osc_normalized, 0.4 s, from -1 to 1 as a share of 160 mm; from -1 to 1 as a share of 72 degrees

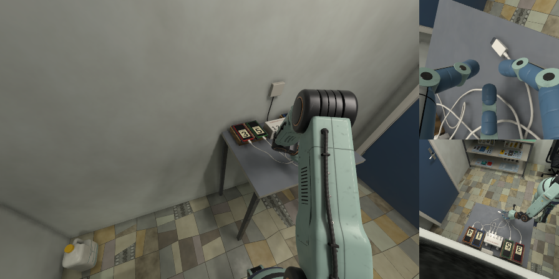R 379 -465 59, -17 -78 -60, 13 59 -80, 26, tips 0 -21 147, 18 10 146, -18 11 146. Base. Camera 50 184 713, 68 -23 -70, -32 -95 0

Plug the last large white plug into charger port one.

[-0.038, -0.079, -0.032, 0.000, 0.000, -0.003, 0.64, 0.000, 0.000, 0.000, 0.000, 0.000, 0.000, 0.000, 0.000, 0.000, 0.000, 0.000, 0.000]
